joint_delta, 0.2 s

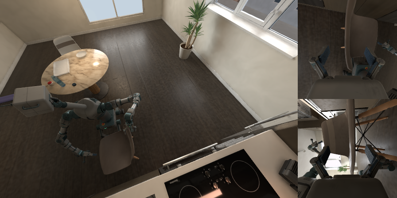R joints 63 43 -94 64 21 60 -61, 525 -152 444, 32 95 1, -2 2 -100, 96. L joints 86 97 -35 120 -76 84 37, 463 429 872, 44 -16 -88, 10 -97 23, 96. Torso joints 85. Base. Camera 748 604 1948, -50 9 -86, 24 97 -4

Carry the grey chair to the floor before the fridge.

R506466503476494490509492 L479491480501474466501500 B500500500
